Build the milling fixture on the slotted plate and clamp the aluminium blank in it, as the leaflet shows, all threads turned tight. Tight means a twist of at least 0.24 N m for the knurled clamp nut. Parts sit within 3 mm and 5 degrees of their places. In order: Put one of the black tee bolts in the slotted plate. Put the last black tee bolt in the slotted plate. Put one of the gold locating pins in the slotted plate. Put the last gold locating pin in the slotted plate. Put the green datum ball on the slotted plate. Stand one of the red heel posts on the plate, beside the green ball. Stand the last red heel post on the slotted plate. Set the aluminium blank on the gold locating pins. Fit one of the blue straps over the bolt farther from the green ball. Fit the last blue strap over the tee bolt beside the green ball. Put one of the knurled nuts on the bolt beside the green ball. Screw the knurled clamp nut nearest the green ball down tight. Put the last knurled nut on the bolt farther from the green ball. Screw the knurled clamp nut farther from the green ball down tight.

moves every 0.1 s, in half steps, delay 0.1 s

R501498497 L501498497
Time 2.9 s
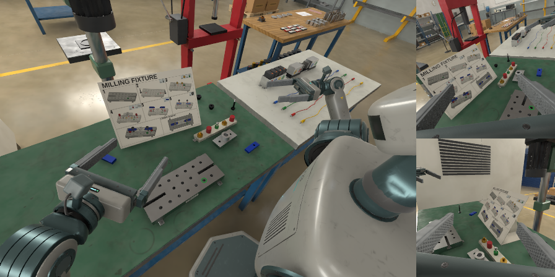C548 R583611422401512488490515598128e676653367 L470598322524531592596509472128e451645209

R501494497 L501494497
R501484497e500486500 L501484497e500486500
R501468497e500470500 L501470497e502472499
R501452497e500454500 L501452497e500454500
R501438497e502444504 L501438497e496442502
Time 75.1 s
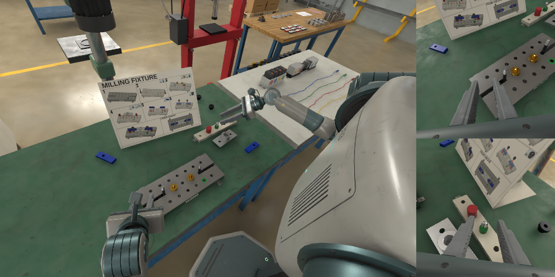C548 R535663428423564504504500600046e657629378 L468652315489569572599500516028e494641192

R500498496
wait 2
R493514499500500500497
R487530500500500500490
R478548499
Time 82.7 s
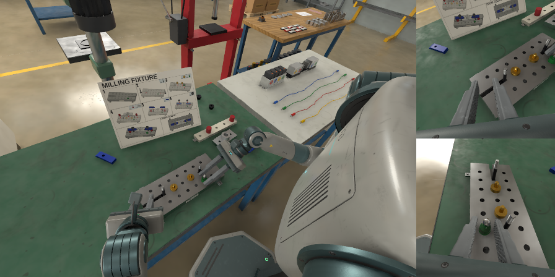C548 R515670346432565464454500589034e643645360 L467652315489569572599500516028e494641192

R504404505
R514402531500508500500
R528416564502516499504
R543448597502524499500
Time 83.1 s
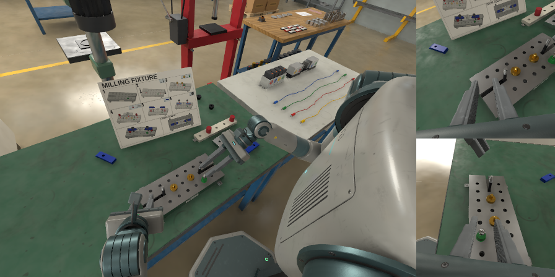C548 R517655350431565467457500590038e641644366 L467652315489569572599499516028e494641192

R554474621502530499500
R559494633499534498500e577458504
R562504639501536497503e574460494
R561510641501538497500e566464490
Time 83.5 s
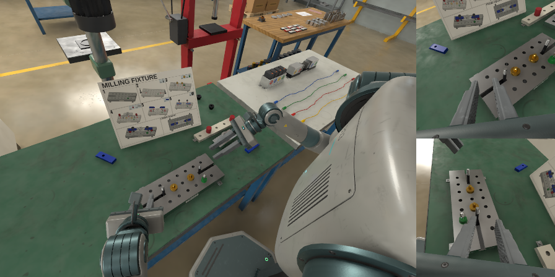C548 R525653371427566480473500596041e653637369 L468652315489569572599500516028e494641191

R561512641501538497500
R561514641501538497500
R563516641501538497504
R563518641503538497500
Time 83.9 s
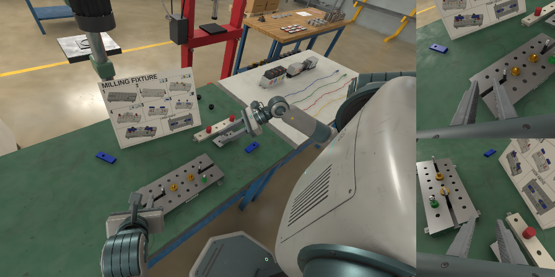C548 R535655394426567495494501600045e662632368 L467652315489569572599499516028e494641192

R565518640503538497500
R565518640501538497500
R565520640501538497504
R562520634501536497500
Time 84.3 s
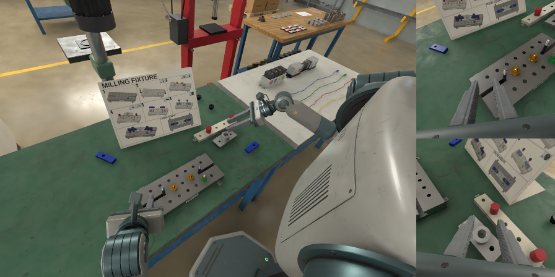C548 R545658417427568510515501599049e665629367 L468652315489569572599500516028e494641192

R559520627501534497500
R551516611501530497500
R544514594501526497500
R536510574501520497500
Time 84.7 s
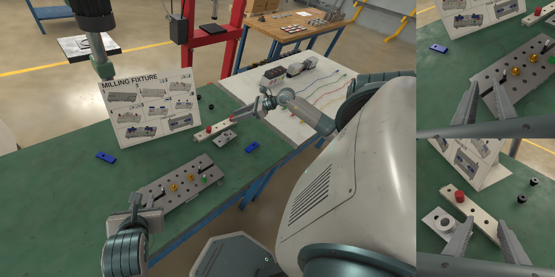C548 R554661436431569523532501595049e665629368 L468652315489569572599500516028e494641192

R528508555502516499500
R518504534
hold
hold
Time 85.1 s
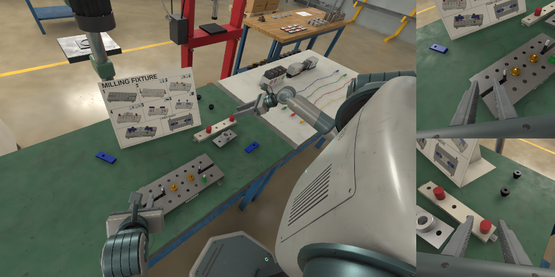C548 R557663444433569527538500593049e664629369 L468652315489569572599500516028e494641192

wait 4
R500498496
hold
hold
hold
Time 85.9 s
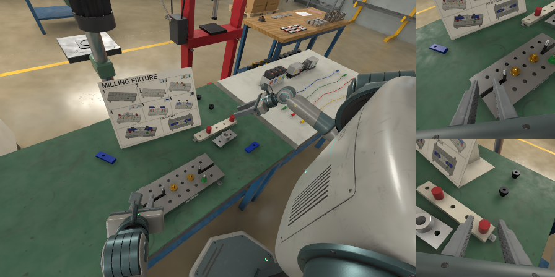C548 R557663444433569528538500592049e664630368 L468652315489569572599500516028e494641192

R494512501
R486530504499500498493
R479546507
R476554509499500498492
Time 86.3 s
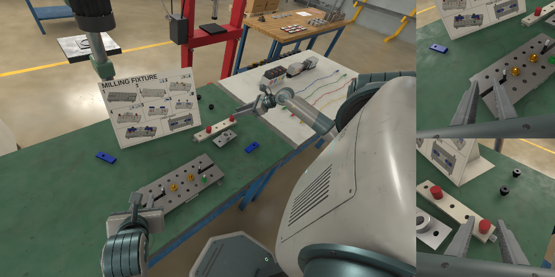C548 R555667445434570527538500592042e662631369 L468652315489569571599500516028e494641192

R479550507
R486542504
R494526501
hold
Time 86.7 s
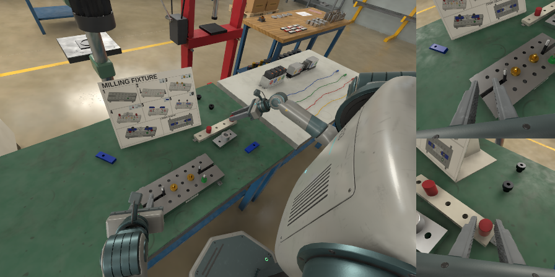C548 R552674446434570527538500592036e658634369 L467652315489569571599500516028e494641192

hold
hold
R502498499500500500464
hold
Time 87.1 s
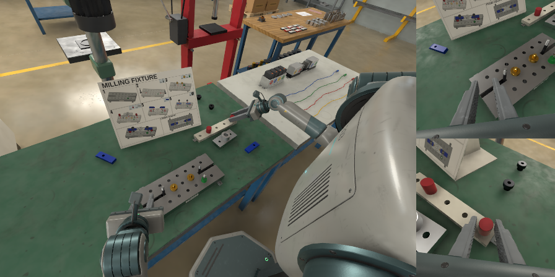C548 R552675446434570527538500592027e658634369 L468652315489569572599500516028e494641192

hold
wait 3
R501480497
R499462494
R493438481501496502500
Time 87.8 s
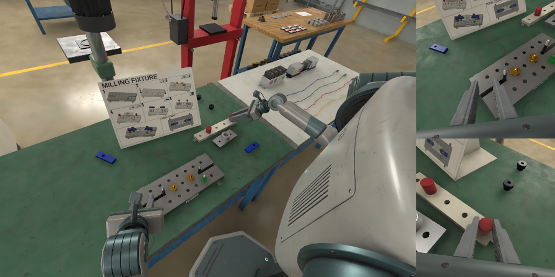C548 R552674446434570527538500592027e658633369 L467652315489569571599500516028e494641192

R483428459501490502500
R468430427501478502500
R458440398500470500500
R450456378500464500500
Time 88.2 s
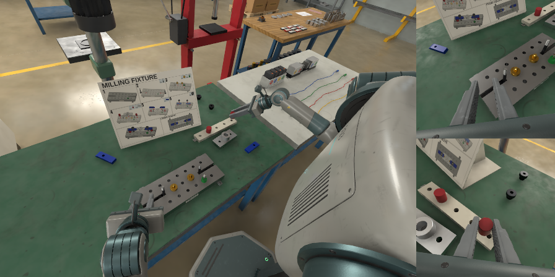C548 R549664439432570523532500595027e661631371 L468652315489569572599500516028e494641192

R446468369500462500500
R446476364500460500500
R446482364498460501500
R445486362498458501500
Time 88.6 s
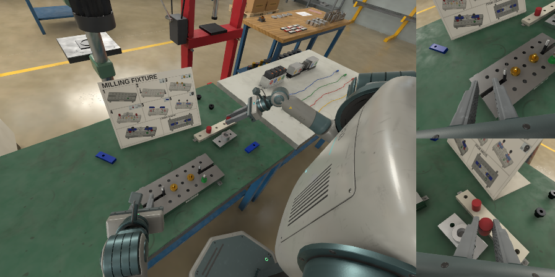C548 R540659418429570509511499599027e661630373 L468652315489569571599500516028e494641192

R445492362498458501500
R448496363500458500500
R448500363500460500500
R448502363500460500500e453526508
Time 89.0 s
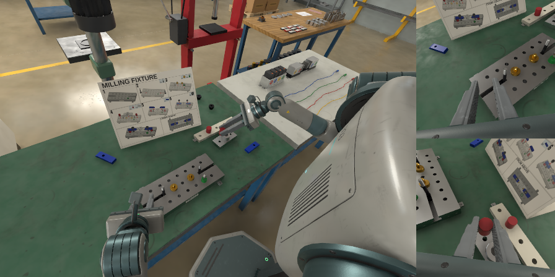C548 R532658396429570492488500599027e657631376 L467652315489569571599500516028e494641192

R449506365498460501500e445532505
R451512371498462501500
R456518381498464501500
R462522399501470502500
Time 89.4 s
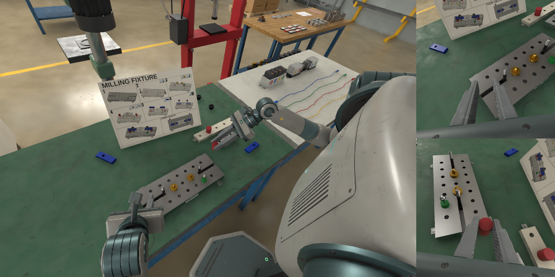C548 R523660375433570477467500594027e648636376 L467652315489569571599500516028e494641192

R471528419500474500500
R482532442500482500500
R490534465
R496524482
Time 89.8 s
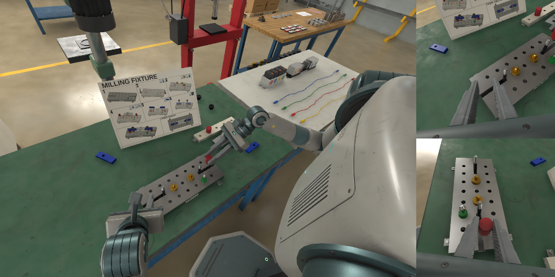C548 R518664362436570468454500589027e643640375 L467652315489569572599500516028e494641192

hold
hold
hold
hold
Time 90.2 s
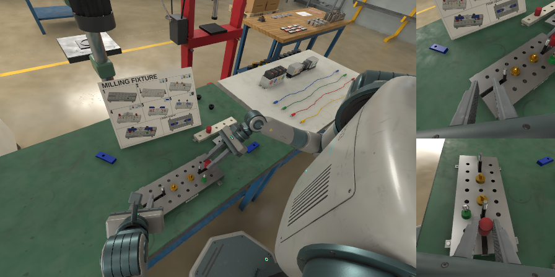C548 R518667360437570467454500589027e643640374 L467652315489569572599500516028e494641191

hold
R502498499
R503498501
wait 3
R502502499
R500504500
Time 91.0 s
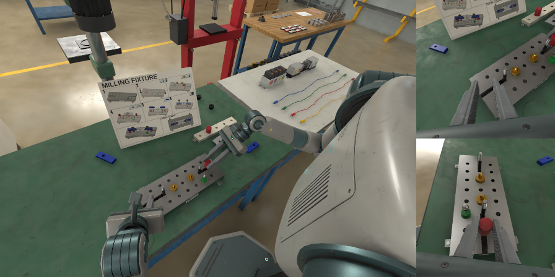C548 R518667361437570467454500589027e643640374 L467652315489569572599500516028e494641191

R502506499
R502506499
R501508497501498502500
R501508497
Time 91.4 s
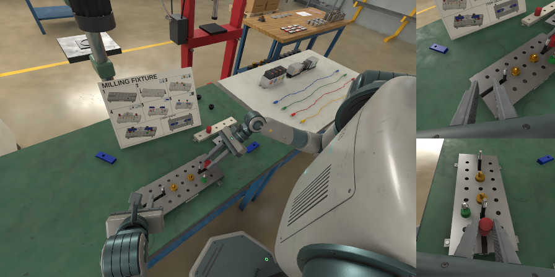C548 R518669361437570467454500589027e643640373 L467652315489569572599500516028e494641191

hold
R502502499500500500500
hold
hold
R502504499
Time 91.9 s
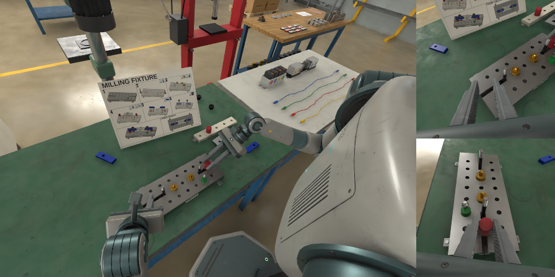C548 R518670361437570467453500588027e643640373 L467652315489569572599500516028e494641191

R502510499
R502512499
R502508499500500500511
hold
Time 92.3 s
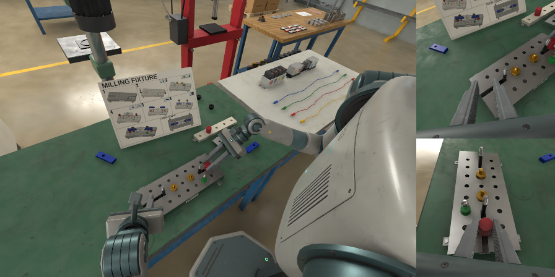C548 R518671361437570467453500588027e644640373 L467652315489569572599500516028e494641191

hold
R502500499
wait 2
R502480499 L494486496502500499500
R503460501 L485472491504502500500
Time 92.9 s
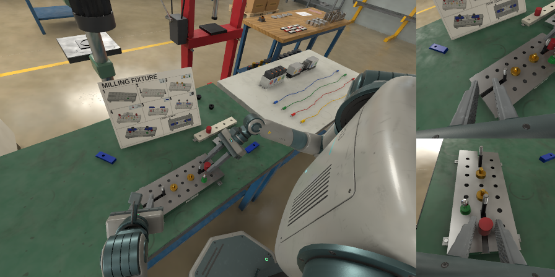C548 R518671361437570467453500588038e644640373 L467652315489569572599499516028e494641191

R501438513500506500500 L472450487507502501500
R503428531499512503503 L466436483507502501500
R506438566499524503500 L459424479508504503500
R512458598498534505503e522488499 L455420479508504503500
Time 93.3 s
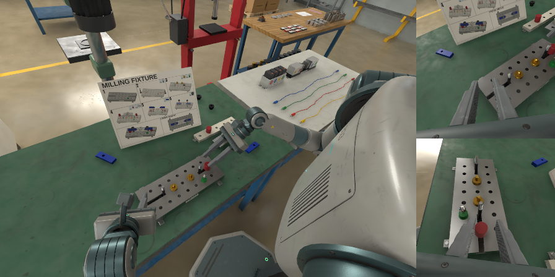C548 R518661365434569470458500591041e644639376 L462643312489566574599499515028e488636189

R514480621498542505500 L459424482510504502500
R516494631498546505500 L464432484
R516502636500548504500 L471444485507502501500
R517506637500548504504 L477456489
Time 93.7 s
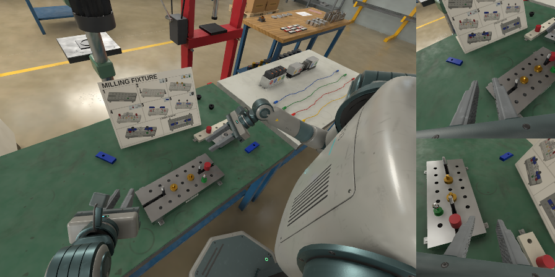C548 R520659386427567486481500598044e648637374 L455632309490563577599500513028e481630185

R518510635500548504500 L486472493
R517512629501546506500
R518512615502542504500
R517512598502536504503
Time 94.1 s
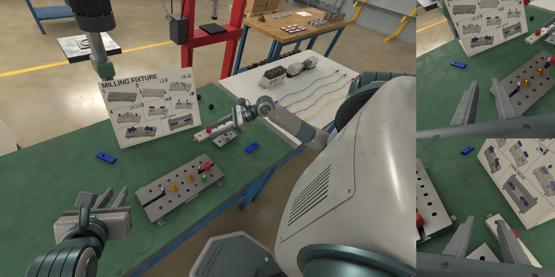C548 R523661407424565505507501600048e648639370 L453628309490562578599500512028e479628185

R514508577502528504500
R510508559503522501500
R506504537503514501500
hold
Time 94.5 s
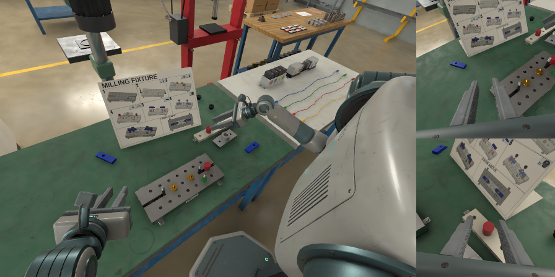C548 R524663418425564516520500598051e647641368 L453628309490562578599500512028e479628185

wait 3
R502498499
hold
hold
L504498498
hold
hold
L502498499
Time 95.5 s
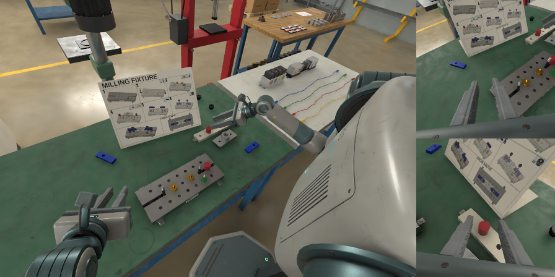C548 R525663419425564517522500598051e646641367 L454628309490562578599500512028e479628185

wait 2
R494514501500500500497
R486530502
R479548503498500501492
R478556504498500501489
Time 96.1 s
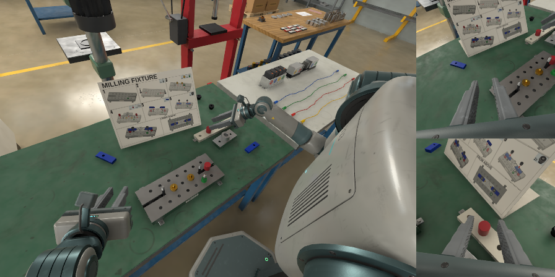C548 R523667420425564517521500598041e644642367 L454628309490562578599500512028e479628185

R480552505
R486540502
R494524501
R497514499
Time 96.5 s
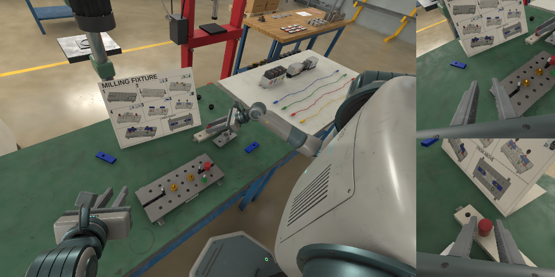C548 R520674420425564516521501598037e642644365 L453628309490562578599500512028e479628185

hold
hold
hold
R502498499500500500464
hold
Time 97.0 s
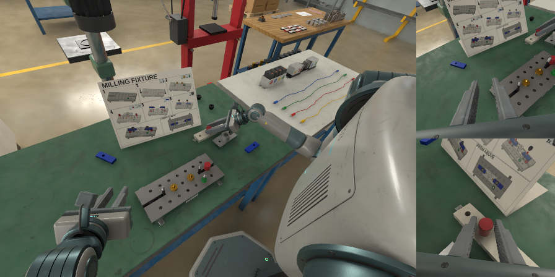C548 R519675420425564516522500598037e641644365 L454628309490562578599500512028e479628185

hold
hold
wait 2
R502478499
R500458496
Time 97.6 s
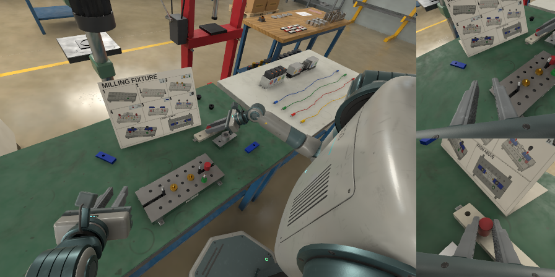C548 R519675420425564516522501598027e641644365 L453628309490562578599500512028e479628185

R488434475502494499500
R474422448500488500500
R458422418501480502500
R446426397501474502500
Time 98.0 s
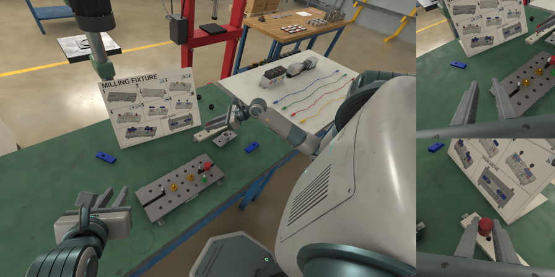C548 R516664414425565512516500599027e640644368 L454628309490562578599500512028e479628185

R439434383501470502500
R435438374500466500500e440512523
R433444370500466500500
R433448368498466501500
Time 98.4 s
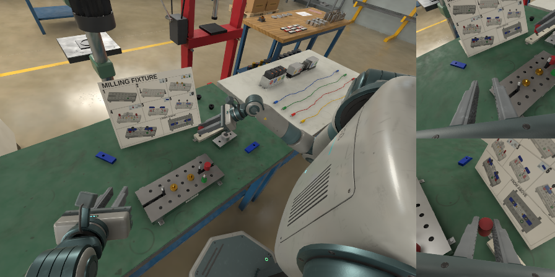C548 R505654394424564500499499600027e631646372 L453628309490562578599500512028e479628185

R433454368498466501500
R432458366498464501500
R433462365500464500500
R433466365501464502500
